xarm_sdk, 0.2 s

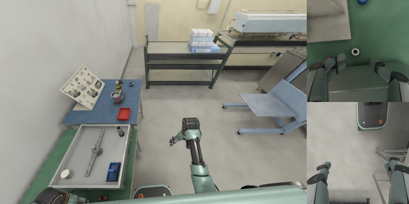R 395 -214 954, 0 0 -100, 0 100 0, 126, tips 0 -75 146, 12 74 147, -12 74 147. L 144 415 850, -4 1 -100, 23 97 0, 58, tips 0 38 145, 12 -37 146, -12 -37 146. Base. Camera 130 -4 1661, 68 -5 -74, -7 -100 0
right.set_servo_cartesian([394.6, -213.6, 954.2, -179.9, -0.1, 180.0])
right.set_gripper_position(850)
right.move_thumb(0.0, -74.9, 145.6)
right.move_index(11.5, 73.6, 146.7)
right.move_middle(-11.5, 73.6, 146.7)
left.set_servo_cartesian([144.3, 414.9, 850.2, -180.0, -2.2, 166.5])
left.set_gripper_position(391)
left.move_thumb(0.0, 38.1, 145.2)
left.move_index(11.5, -36.9, 146.3)
left.move_middle(-11.5, -37.1, 146.3)
base.move(0.0, 0.0, 0.0)

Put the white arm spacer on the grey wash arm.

right.set_servo_cartesian([395.1, -213.7, 954.0, -180.0, -0.1, 180.0])
left.set_servo_cartesian([139.9, 408.8, 822.3, -180.3, -0.3, 166.0])
left.set_gripper_position(393)
left.move_index(11.5, -37.7, 146.4)
left.move_middle(-11.5, -38.0, 146.3)
base.move(0.1, 0.1, 0.0)
